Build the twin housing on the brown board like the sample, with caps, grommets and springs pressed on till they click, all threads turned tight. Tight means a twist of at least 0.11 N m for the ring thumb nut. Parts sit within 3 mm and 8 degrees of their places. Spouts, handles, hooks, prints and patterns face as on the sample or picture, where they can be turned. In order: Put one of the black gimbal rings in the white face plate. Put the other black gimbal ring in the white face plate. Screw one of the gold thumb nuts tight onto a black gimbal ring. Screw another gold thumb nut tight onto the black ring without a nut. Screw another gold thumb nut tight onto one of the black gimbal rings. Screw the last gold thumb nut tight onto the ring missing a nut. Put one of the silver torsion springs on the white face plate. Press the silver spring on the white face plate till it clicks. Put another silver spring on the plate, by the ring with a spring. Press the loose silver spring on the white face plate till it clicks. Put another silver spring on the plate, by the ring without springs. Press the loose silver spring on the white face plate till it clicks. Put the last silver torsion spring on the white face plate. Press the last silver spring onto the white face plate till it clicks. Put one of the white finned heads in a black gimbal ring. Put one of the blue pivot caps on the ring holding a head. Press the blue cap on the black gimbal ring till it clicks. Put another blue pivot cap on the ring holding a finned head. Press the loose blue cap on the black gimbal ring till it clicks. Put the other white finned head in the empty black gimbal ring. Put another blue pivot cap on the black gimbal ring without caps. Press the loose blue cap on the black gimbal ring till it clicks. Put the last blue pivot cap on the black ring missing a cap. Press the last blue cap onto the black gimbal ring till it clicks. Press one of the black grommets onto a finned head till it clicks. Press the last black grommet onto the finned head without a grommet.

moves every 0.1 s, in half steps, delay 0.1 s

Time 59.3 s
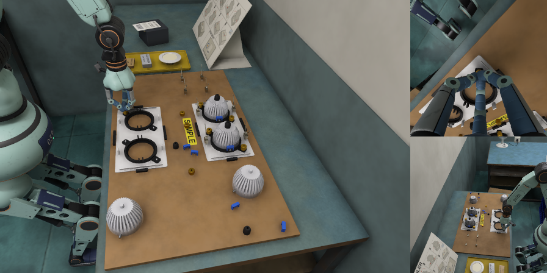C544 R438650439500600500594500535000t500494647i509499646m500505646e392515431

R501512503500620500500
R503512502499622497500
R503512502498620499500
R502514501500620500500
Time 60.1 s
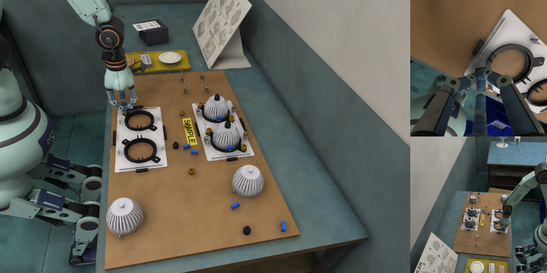C544 R437651439500600500515500401000t500494647i509498645m501505645e392515432

R504530498500622500500
R505532496499622502500
R503532495497624501500
R504532493497614501500
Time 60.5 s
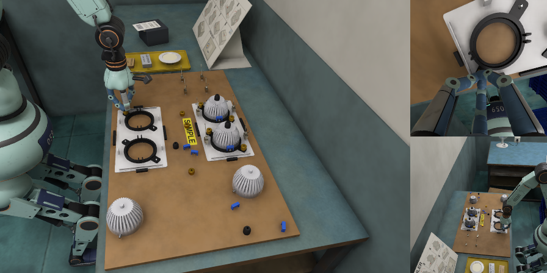C544 R438651440500600501432501427000t500495647i509498645m503506645e392515432

R503532492499572502500
hold
R499532490498508503500
hold
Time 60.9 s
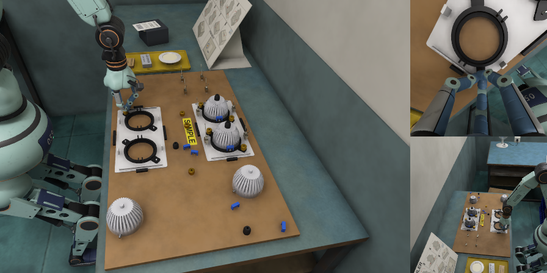C544 R438651440501600501408502461000t500495646i509498645m503507644e392515432

hold
R499522490m513485487
R499512490t500510493i484497492m507489492
R499500490t500497498i497505499m492498499
R499488490t500487500i507511502m482504502
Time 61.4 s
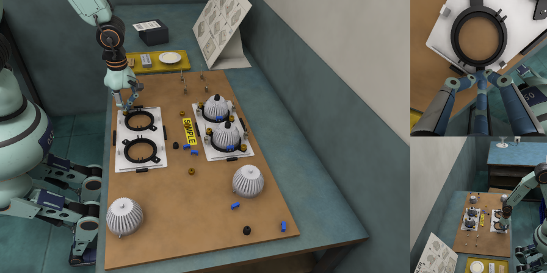C544 R438651440501600501408501462000t500494647i509498645m503507645e392515432

R499486494t500488500i508511501m482504502
hold
Ri504504501m493502501
R502500501
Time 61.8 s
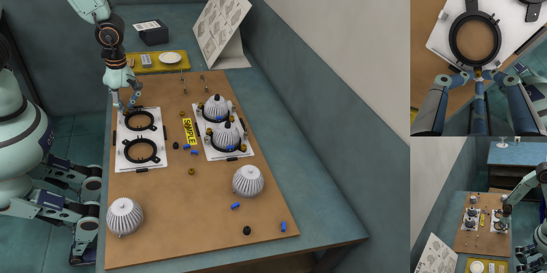C544 R438649439500600500407500462019t500482646i515507646m486510646e390514431

hold
hold
hold
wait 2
R500504500500450500500t500505500i495498500m504497500
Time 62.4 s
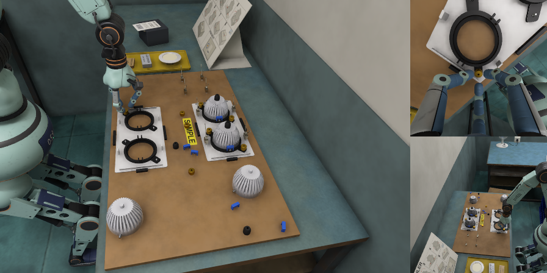C544 R438649439500600500407500463023t500481646i517509647m483510646e390514431

R502506501500400500500
R502504501500382500500i495497500
R500502500502382501500t500505500i495497500m504497500
R500502500502382501500t500505500i495497500m504498500
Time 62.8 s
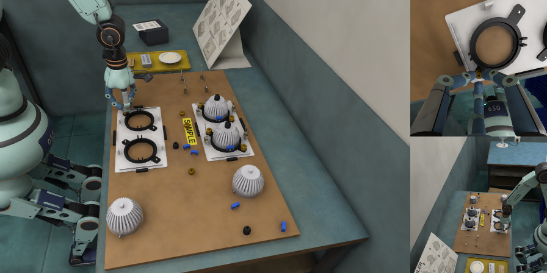C544 R438649439500600500453500411013t500486646i512507647m487507646e391514431

R501502498500390500500i495497500m504498500
R500502500500432500500t500505500i495497499m505498500
R500504500t500505500i495497499m504497500
R500504500t500505500m504497500
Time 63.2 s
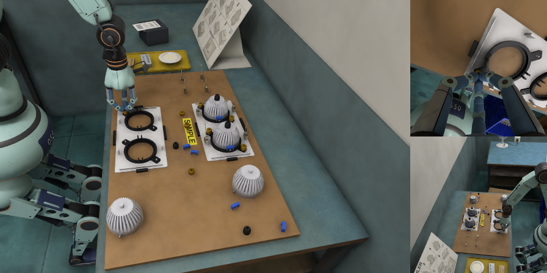C544 R438650439500600500516500401001t500492647i507504647m492505647e391515432

R500506500t500503500i498499500
R500514500t500505498i494497497m506497497
R500524500t500507496i491495495m509495495
R500532500
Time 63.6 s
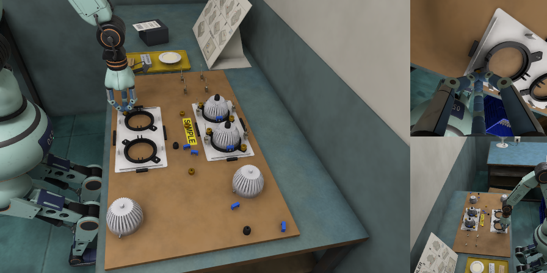C544 R438650439500600500516500401000t500492648i506503647m492504647e392515432

R497538501502508501500t500509495i490494495m510495495
R497542501502550501500i489494495m510495495
R497542501499596502500t500510495i488493494m510494494
R500542500499616502500t500510495i487493494m511493494
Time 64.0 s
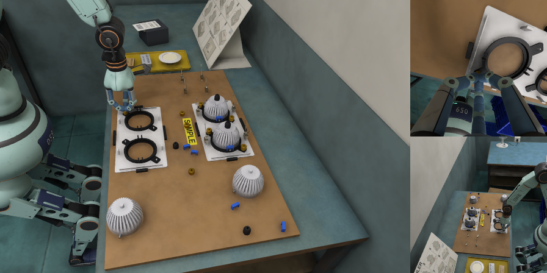C544 R438651439501600500491501400000t500493646i506503645m495504645e392515432

R500542500501622503500t500511495
R498542499501622503500t500511494i485493493m512492493
R497540501498612503500t500512494i484493492m513491492
R496534500498572503500t500513494i483493492m514491492
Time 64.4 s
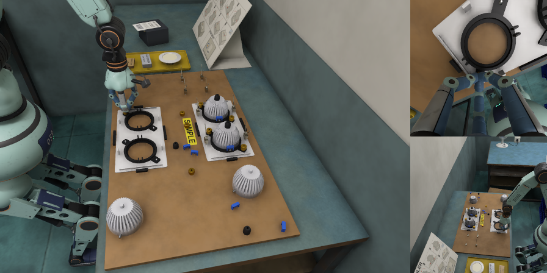C544 R439651439501600500418501443000t500493646i507501644m496504644e392515432

R496526500501528503500t500513493i482493491
Rt500509496i487496496m509493496
R496526500t500508497i489497497m506495497
Rt500509496i488497496m508494496
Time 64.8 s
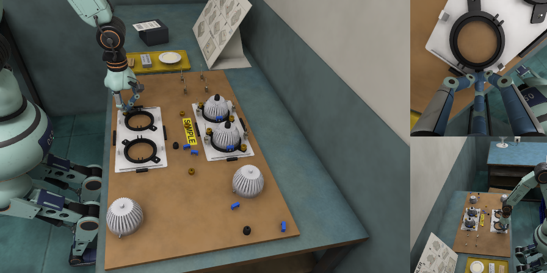C544 R439651439501600500408501462000t500492647i507500645m496504645e392515432

Rt500511495i487497495m509494495
R497524501t500511494i487496495m509494495
R497516501t500505496i493500497m504497497
R497506501t500495498i504506500m493503500
R497496501t500488500i511510502m487507502
R497484501t500488500i512510502m487507502
R497474501t500491501
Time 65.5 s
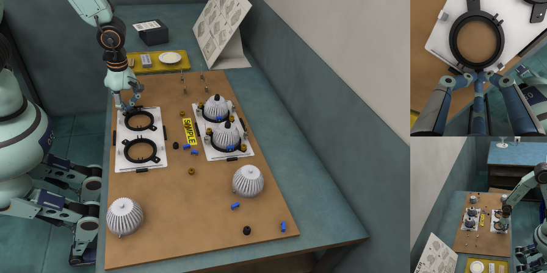C544 R438650439500600500407500462006t500487646i509504645m491505645e392515431

R503470495500496500500
R525470475500470500500
R547476452500442500500
R567490431500420500500
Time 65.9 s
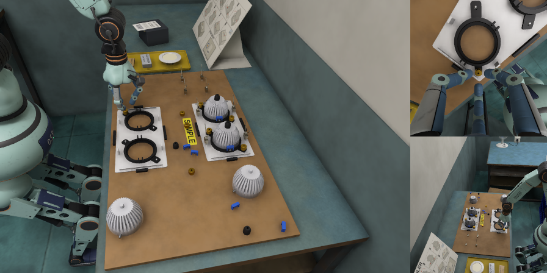C544 R440644437500600500411500454026t500479647i518510647m482510647e387513430

R576502420500406500500
R579508415500398500500
R579508415500396500500
R578508417500400500500
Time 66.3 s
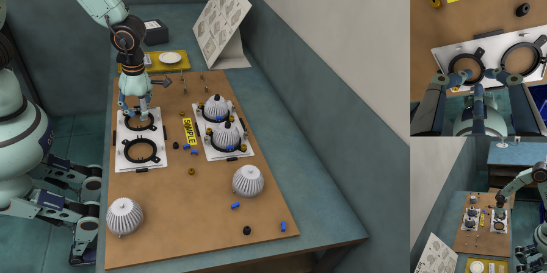C544 R456643420500600501460500408027t500478647i519510647m482510647e397517426

R578508417499400497500
R580508418499398497500
R578508417499398497500
R578508417500400500500
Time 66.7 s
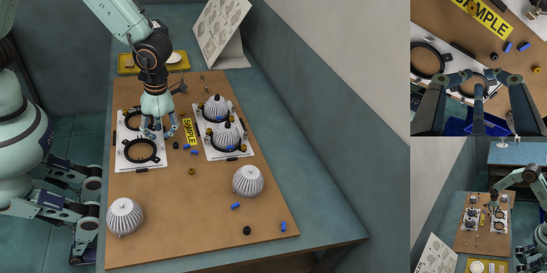C544 R474645402500600500534501406027t500478647i519510647m482510647e410526418

R578508417500400500500
R573510425499408497500
R560514438499424497500
R537518460498450499500
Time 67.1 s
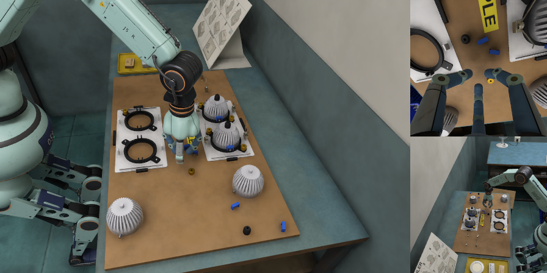C544 R491647384500600500589501454027t500478647i519510647m482510647e422538409

R517522480498474499500
R506514494
hold
R499500502500500500500
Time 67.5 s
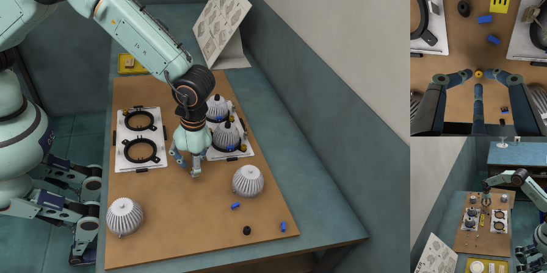C544 R496650378500600500597500477027t500478647i519510647m482510647e426544405

hold
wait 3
R500508500
R500516500
R500518500
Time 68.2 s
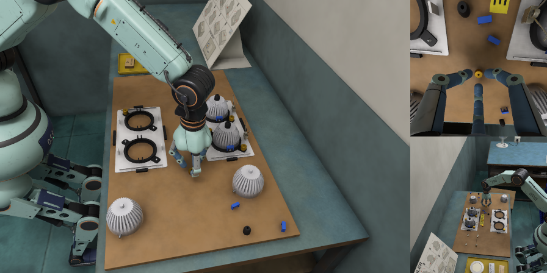C544 R496651378500600500597500477027t500478647i519510647m482510647e427545405

R500516500
R500510500
hold
hold
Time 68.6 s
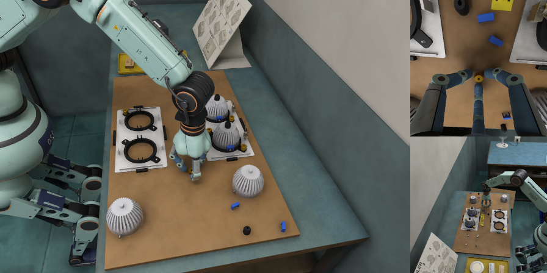C544 R496654378500600500597500477027t500478647i519510647m482510647e427546405

Rt500506500i495498500m505498500
hold
Rt500506500m505498500
Rt500506500i495497500m505497500
Rt500506500i495497500m504497500
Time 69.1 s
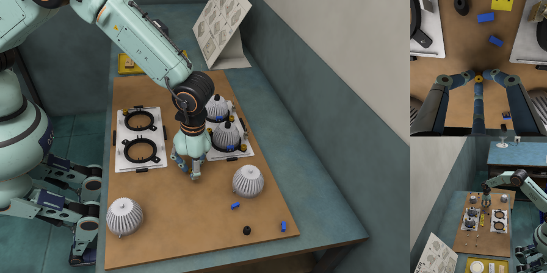C544 R496654378500600500597500477017t500484647i515509647m486509647e427546405

Rt500501499i499499499m501499499
Rt500504498i495497497m505497497
Rt500506496i493495495m508495495
Ri493496496
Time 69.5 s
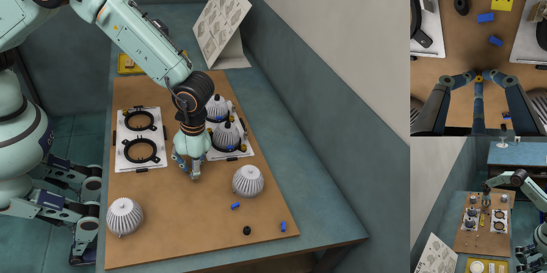C544 R496654378500600500597500477014t500486647i513508647m487508647e427546405

hold
hold
hold
hold
R500496500
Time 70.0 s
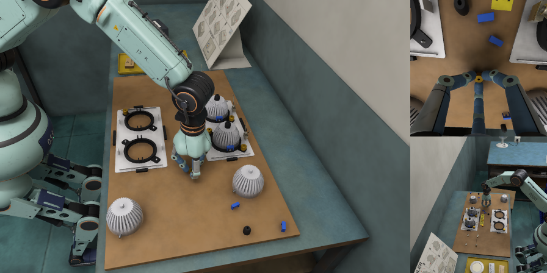C544 R496654378500600500597500477013t500486647i513508646m487508646e427546405

R500492500
R500480500
R499468502500494500500
R490468505500464500500
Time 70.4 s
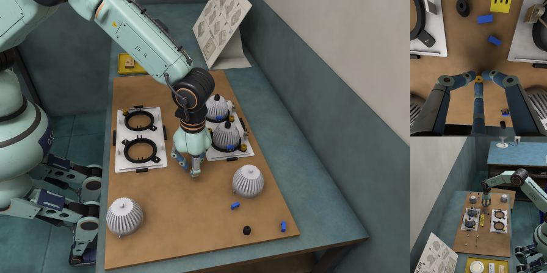C544 R496651379500600500597500477013t500486647i513508646m487508646e427545405

R478474509500430500500
R471484512502408501500
R467496515502400501500
R467500515500394500500
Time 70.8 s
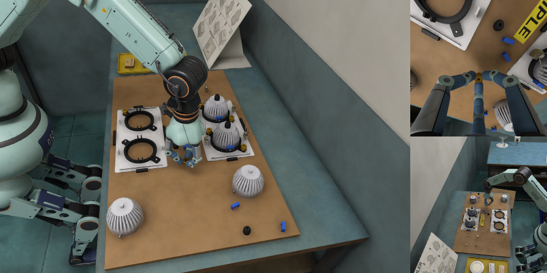C544 R491646381500600500595500532013t500486647i513508646m487508646e422539407

R467498515500394500500
R467500515502392501500
R467500515502392501500
R467500515502392501500
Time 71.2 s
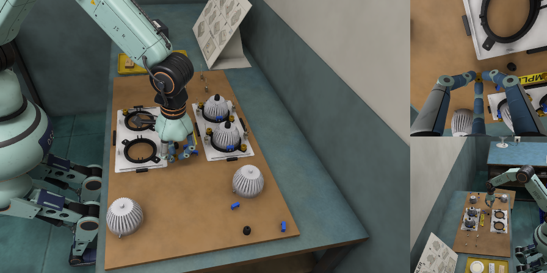C544 R484647384500600500542500591013t500486647i513508646m487508646e418534409

R465500514500394500500
R465500514500394500500
R467500515502394501500
R470502514502402501500i495495497
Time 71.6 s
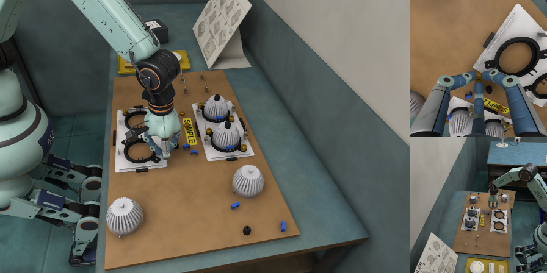C544 R476647387500600500464500593013t500486647i513508646m487508646e414530411

R474506512500414500500
R483514508500442500500
R491520504500470500500
R497514501500488500500
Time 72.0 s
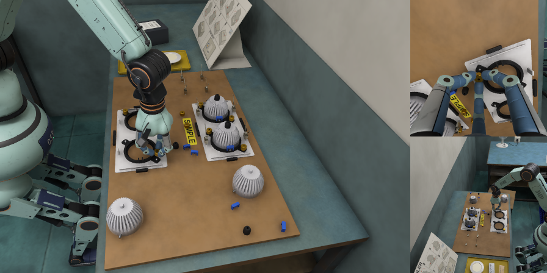C544 R471649389500600500421500561013t500486647i513507646m488508646e412527413

R500504500
hold
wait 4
R499502497
R498504496
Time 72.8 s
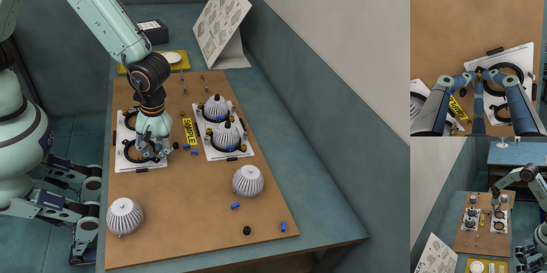C544 R471650389500600500419500559013t500486647i513507646m488508646e412528412

R498506496
R499506497i494497497m506495497
R498506499
R500506500
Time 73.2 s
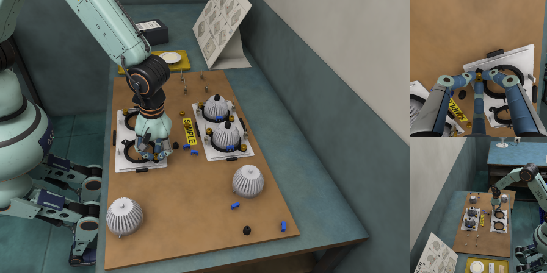C544 R471651388500600500419500559013t500486647i513508646m487508646e413529412

R500506500
R500504500
hold
hold
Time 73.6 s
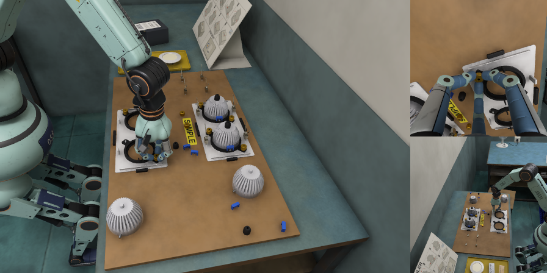C544 R471652388500600500419500559013t500486646i513508646m487508647e413529412

R500500500500546500500
R500502500500592500500
R500502500500608500500
R500500500500608500500
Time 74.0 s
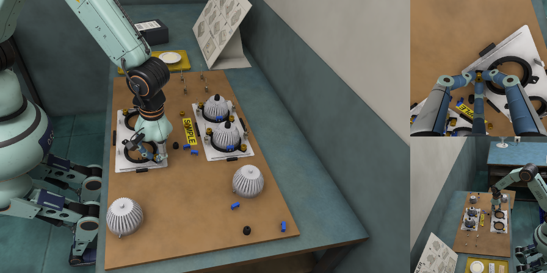C544 R471652388500600500452500588013t500486646i513507646m488508646e413529412

R500500500499610502500
R500500500499610502500
R500500500500610500500
R500500500500610500500
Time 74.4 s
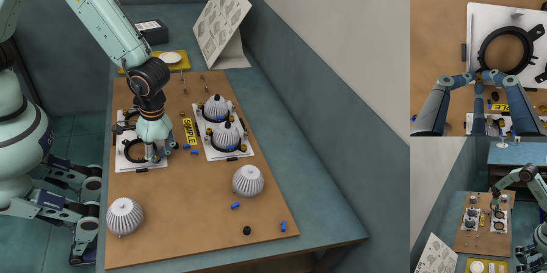C544 R471652388500600500533500594013t500486646i513507646m488508646e413529412

R500502500500608500500
R500502500500610500500
R500500500499610502500
R500500500499610502500
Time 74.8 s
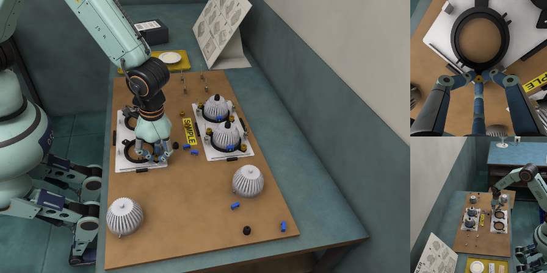C544 R471652388500600500592500539013t500486646i513507646m488508646e413529412

R500500500500610500500
R500500500498608499500
R500500500498608499500
R500500500500610500500
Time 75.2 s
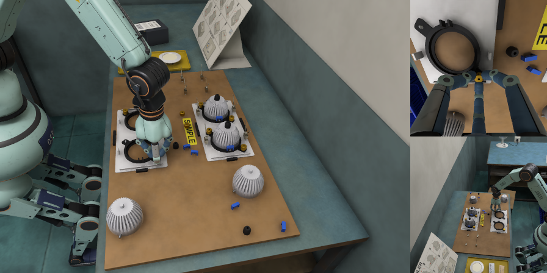C544 R471652388500600500591500458013t500486647i513507646m488508646e413529412

R500500500500610500500
R500502500500612500500
R500500500500610500500m505494496
R501500498500610500500
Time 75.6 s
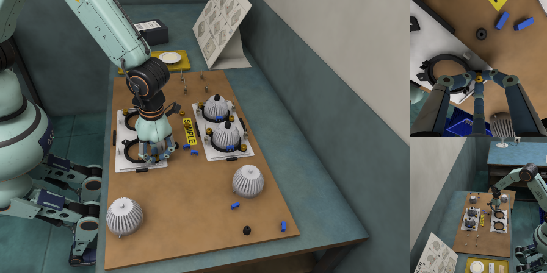C544 R471652388500600500530500405013t500486647i513507646m488508646e413529412

R501502498500610500500
R500500500500608500500
R500500500499610502500
R500500500499612502500
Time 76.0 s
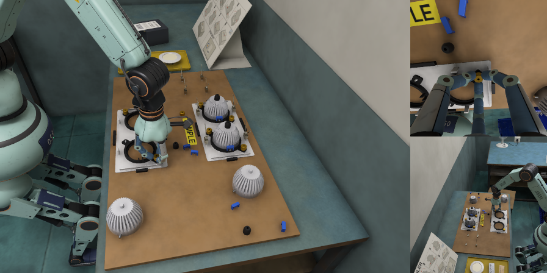C544 R471652388500600501441500419013t500486647i513507646m487507646e413529412

R500500500497610501500
R500500500498608499500
R500500500498612499500
R500500500500604500500
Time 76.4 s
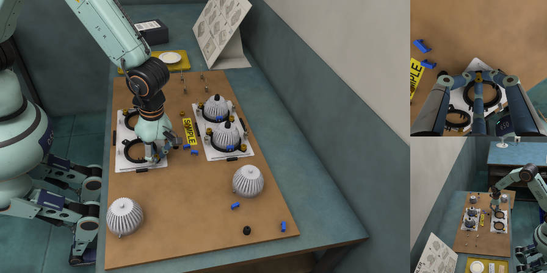C544 R471652388500600500402500479013t500486647i513507646m487507646e413529412

R500500500500564500500
hold
hold
hold
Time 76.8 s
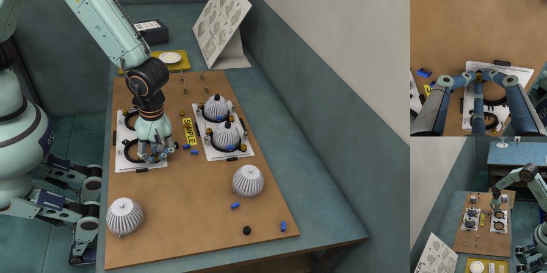C544 R471652388501600500402501518013t500486647i513507646m487507646e413529412

Rt500503499i497499499m503497499
Rt500499500i499500500m501500500
Rt500498500i502501500m498501500
Rt500496500i503502500m497502500
hold
Ri502501500
Rt500499500m499500500
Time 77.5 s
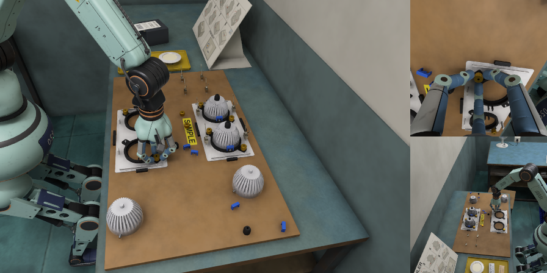C544 R471652388501600500402501517021t500482647i516509646m484509646e413529412

hold
R500492500
R500478500
R500476500
R500488500500502500500t500499500
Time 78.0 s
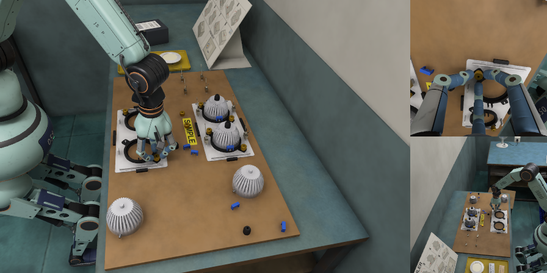C544 R471649388501600500402501517021t500481647i516509646m484509646e412528412

Rm499501500
hold
hold
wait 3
R502502501500450500500t500505500i496498500m504498500
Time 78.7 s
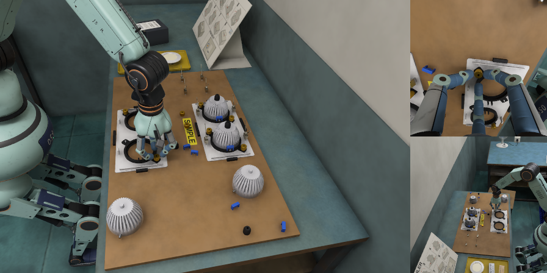C544 R471649388500600500402500518023t500480647i516509646m483510646e411527412

R502502501500400500500
R500502500502382501500t500505500i496498500m504498500
R500500500502382501500t500505500i496498500m504497500
R500500500500382500500t500505500i496498500m504497500
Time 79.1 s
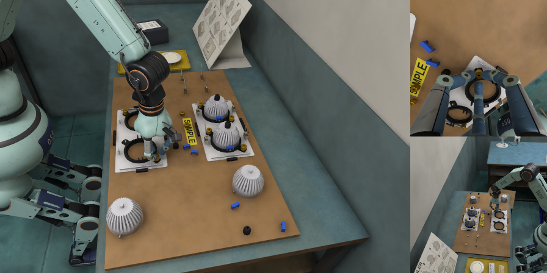C544 R471649388500600500408500460015t500485647i513508646m486508646e412528412

R500500500501382498500t500505500i496498500m504497500
R500500500501380498500t500505500i496497500m504498500
R500500500500380500500t500505500i496497500m504498500
R500500500500382500500t500505500i496497500m505498500
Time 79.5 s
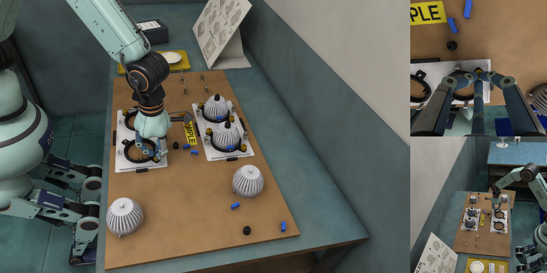C544 R471649388500600500474500403004t500491647i509505647m491505647e412528412

R500500500502382501500i496497500m505497500
R500500500502384501500t500504498i496497498m504498498
R500500500500382500500t500506497i493496496m506496496
R500500500500382500500m506496496
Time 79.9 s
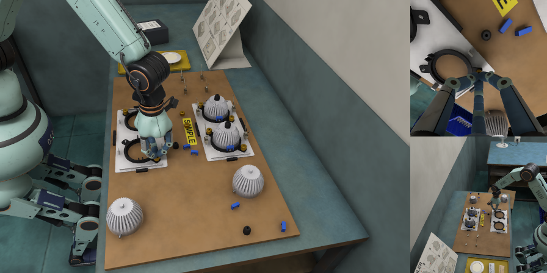C544 R471649388500600500567500426000t500493648i507504648m493504648e412528412

R500500500502380501500
R500500500502382501500
R500500500501382498500
R500500500501382498500
